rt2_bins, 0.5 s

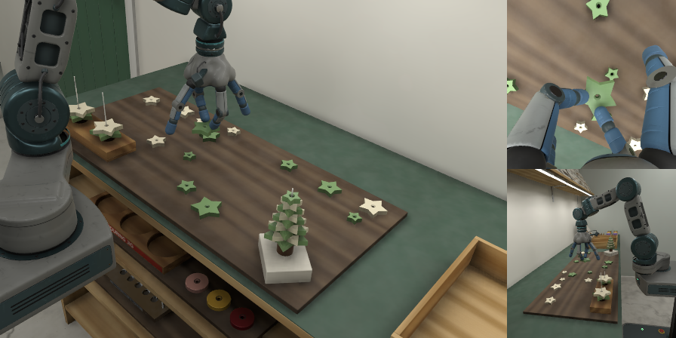R 496 19 114, 1 -1 -100, 23 97 0, 19, tips 0 -18 157, 99 0 155, 0 19 158, -98 0 156. Base. Camera -202 -710 639, 64 54 -54, 67 -74 6

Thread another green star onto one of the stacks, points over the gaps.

0 81 190 176 128 128 90 249 128 128 128 128 128 128 128 128 128 128 128 128 128 128 128
